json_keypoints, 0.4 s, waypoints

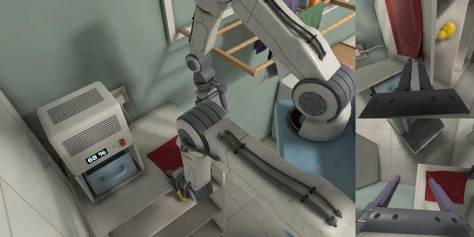R 544 -376 1010, -22 10 -97, 71 70 -9, 80. L 697 -191 888, 54 -54 -64, -46 45 -77, 15. Camera 464 331 1737, 22 -67 -71, -98 -18 -12
{"right": {"points": [570.3, -388.1, 1126.6, 508.4, -411.2, 1014.6, 578.9, -340.9, 1005.7]}, "left": {"points": [631.7, -126.2, 965.6, 688.9, -183.0, 875.0, 704.8, -198.8, 901.7]}}

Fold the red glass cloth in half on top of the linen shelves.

{"right": {"points": [570.3, -387.9, 1126.6, 508.3, -411.1, 1014.7, 578.8, -340.7, 1005.8]}, "left": {"points": [631.9, -87.4, 990.5, 689.1, -144.3, 900.0, 705.0, -160.1, 926.6]}}
